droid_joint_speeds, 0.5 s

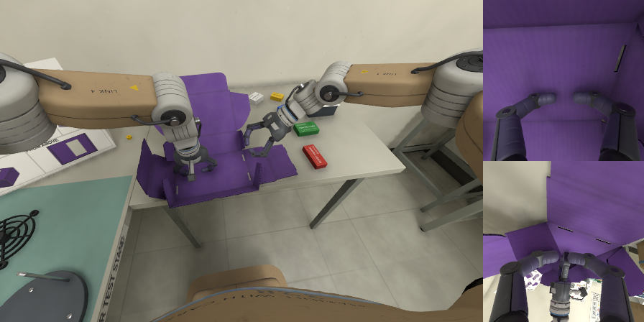R joints 99 28 -114 75 -31 35 -44, 495 -90 855, 0 70 -72, -95 -22 -22, 12, tips 0 -15 132, 0 14 131. L joints 103 -2 -115 76 -67 7 84, 461 78 798, 16 1 -99, -8 100 0, 22, tips 0 21 126, 0 -18 127. Torso joints 410. Base. Head -9 50. Camera 105 -13 1274, 63 -9 -77, -15 -99 0

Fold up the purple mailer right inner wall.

[0.07, 0.14, -0.13, 0.08, 0.08, 0.07, -0.02, 0.77, 0.000, -0.018, 0.000, 0.000, 0.018, 0.000, 0.00, 0.00, 0.00, 0.00, 0.00, 0.00, 0.00, 0.78, 0.000, 0.000, 0.000, 0.000, 0.000, 0.000, -0.001, 0.000, 0.000, 0.000, 0.00, 0.00]
